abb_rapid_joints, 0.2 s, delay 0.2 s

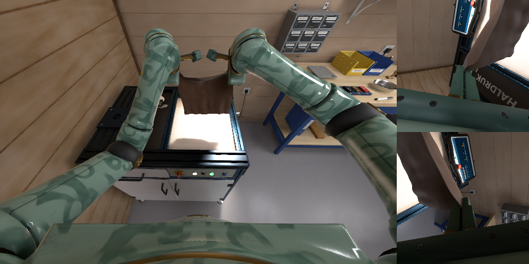R joints 73 27 -62 101 65 -107 4, 600 -122 1269, 77 0 -64, 64 -1 77, 2. L joints 50 -4 -25 97 37 -120 -25, 605 87 1266, 76 0 -64, -64 1 -76, 2. Torso joints 498. Base. Head 0 51. Camera 100 0 1529, 62 0 -78, 0 -100 0
T_ROB_R: MoveAbsJ [73.5,26.8,-61.9,101.1,65.1,-106.9,4.0], vmax, fine, tool0;
T_ROB_R: g_MoveTo 1.8;
T_ROB_L: MoveAbsJ [50.4,-3.9,-24.8,96.7,36.9,-119.9,-25.4], vmax, fine, tool0;
T_ROB_L: g_MoveTo 1.7;
Set_torso [498.1];
Set_base [0.0,0.0,0.0];
Set_head [0.0,51.5];

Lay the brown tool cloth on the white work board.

T_ROB_R: MoveAbsJ [71.9,25.8,-62.8,92.3,58.6,-96.0,-4.2], vmax, fine, tool0;
T_ROB_R: g_MoveTo 1.3;
T_ROB_L: MoveAbsJ [53.2,-2.0,-29.0,85.7,33.1,-106.7,-27.5], vmax, fine, tool0;
T_ROB_L: g_MoveTo 0.0;
Set_base [0.0,-0.1,0.0];
